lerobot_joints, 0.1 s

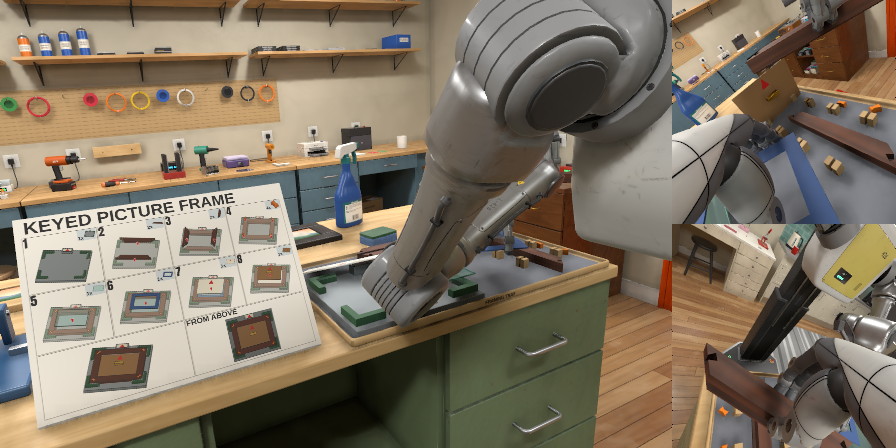R joints 78 74 -91 80 -49 94 51, 526 -361 1064, 0 -1 -100, -81 58 0, 24, tips 15 30 134, 26 70 135, 7 70 135, -11 46 60. L joints 39 3 -63 110 9 -92 59, 490 -175 944, -3 -10 -99, -91 42 -2, 104, tips 8 19 128, 25 -120 130, 7 -117 133, -11 -120 127. Torso joints 796. Base. Camera -189 577 1266, 86 -44 -26, -47 -88 -7
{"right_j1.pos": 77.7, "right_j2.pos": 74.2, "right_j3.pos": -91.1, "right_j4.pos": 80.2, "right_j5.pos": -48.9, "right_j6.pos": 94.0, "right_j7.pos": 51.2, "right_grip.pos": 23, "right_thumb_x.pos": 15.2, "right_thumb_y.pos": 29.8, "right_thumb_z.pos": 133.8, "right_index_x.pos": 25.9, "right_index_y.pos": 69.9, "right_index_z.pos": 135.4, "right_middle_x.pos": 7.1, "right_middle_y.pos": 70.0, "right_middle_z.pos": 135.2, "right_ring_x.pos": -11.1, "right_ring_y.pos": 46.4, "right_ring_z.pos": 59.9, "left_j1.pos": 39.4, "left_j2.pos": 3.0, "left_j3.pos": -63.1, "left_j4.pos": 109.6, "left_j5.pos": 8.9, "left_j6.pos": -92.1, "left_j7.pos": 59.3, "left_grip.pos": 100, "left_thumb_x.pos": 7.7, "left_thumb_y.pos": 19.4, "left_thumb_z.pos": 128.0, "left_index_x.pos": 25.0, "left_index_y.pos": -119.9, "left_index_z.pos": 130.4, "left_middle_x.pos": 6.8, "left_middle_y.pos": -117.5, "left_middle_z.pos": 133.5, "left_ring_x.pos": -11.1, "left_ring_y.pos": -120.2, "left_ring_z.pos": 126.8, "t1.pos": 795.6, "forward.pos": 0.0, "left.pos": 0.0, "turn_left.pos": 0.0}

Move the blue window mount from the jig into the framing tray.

{"right_j1.pos": 76.9, "right_j2.pos": 77.2, "right_j3.pos": -90.3, "right_j4.pos": 82.4, "right_j5.pos": -45.8, "right_j6.pos": 89.7, "right_j7.pos": 58.1, "right_grip.pos": 9, "right_thumb_x.pos": 19.2, "right_thumb_y.pos": 59.9, "right_thumb_z.pos": 122.8, "right_index_x.pos": 23.6, "right_index_y.pos": 54.3, "right_index_z.pos": 130.4, "right_middle_x.pos": 5.9, "right_middle_y.pos": 53.8, "right_middle_z.pos": 128.1, "right_ring_x.pos": -11.0, "right_ring_y.pos": 46.3, "right_ring_z.pos": 60.2, "left_j1.pos": 40.7, "left_j2.pos": -1.6, "left_j3.pos": -63.5, "left_j4.pos": 104.1, "left_j5.pos": 5.0, "left_j6.pos": -95.2, "left_j7.pos": 67.2, "left_grip.pos": 100, "left_thumb_x.pos": 4.7, "left_thumb_y.pos": 2.4, "left_thumb_z.pos": 132.0, "left_index_x.pos": 23.9, "left_index_y.pos": -107.4, "left_index_z.pos": 133.6, "left_middle_x.pos": 6.6, "left_middle_y.pos": -107.3, "left_middle_z.pos": 134.7, "left_ring_x.pos": -10.6, "left_ring_y.pos": -116.4, "left_ring_z.pos": 128.1, "t1.pos": 796.7, "forward.pos": 0.0, "left.pos": -0.1, "turn_left.pos": 0.0}
